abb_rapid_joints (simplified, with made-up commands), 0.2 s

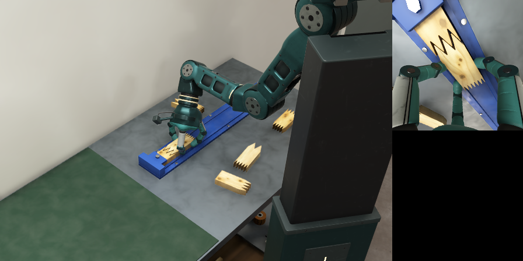R joints -34 17 71 35 -106 63, 350 255 25, 3 2 -100, 90 -43 2, 48, tips 0 -29 150, 36 21 153, -23 13 150. Torso joints 835. Base. Camera -943 503 1193, 75 -16 -64, -19 -98 3
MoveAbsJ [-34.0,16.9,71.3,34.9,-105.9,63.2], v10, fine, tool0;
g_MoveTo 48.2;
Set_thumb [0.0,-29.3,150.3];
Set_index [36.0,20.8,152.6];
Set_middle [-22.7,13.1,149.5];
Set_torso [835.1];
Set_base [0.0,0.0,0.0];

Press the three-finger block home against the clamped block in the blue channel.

MoveAbsJ [-35.3,16.9,71.3,35.3,-105.1,64.2], v50, fine, tool0;
g_MoveTo 33.0;
Set_thumb [0.0,-18.0,145.4];
Set_index [7.6,4.3,141.1];
Set_middle [-8.8,5.2,142.5];
Set_base [0.1,0.0,0.0];
